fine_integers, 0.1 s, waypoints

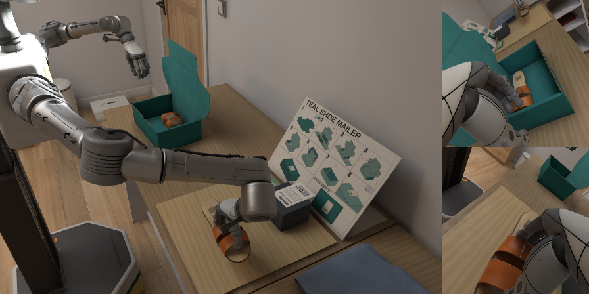R 457 -658 94, 0 -1 -100, -3 100 -1, 69, tips 12 8 134, 24 101 137, 6 85 135, -11 94 131. L 487 286 196, 2 -8 -100, -26 96 -9, 35, tips 14 -25 134, 25 -76 135, 6 -77 135, -11 -77 131. Base. Camera 143 -1246 857, 37 73 -57, 89 -45 0
45690,-65842,9409,534,-31406,86,6892,1150,759,13433,2406,10050,13732,594,8492,13459,-1121,9398,13131,48657,28565,19623,-4071,31023,-1346,3497,1444,-2522,13363,2463,-7614,13487,623,-7663,13513,-1121,-7699,13085,0,0,0

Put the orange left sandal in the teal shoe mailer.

45730,-65846,9356,655,-31405,77,5219,985,2471,13346,2403,9275,13754,594,7628,13370,-1121,8998,13131,48717,28566,19602,-3955,31038,-1438,3503,1454,-2565,13359,2463,-7714,13501,618,-7597,13528,-1118,-7702,13081,-19,62,4
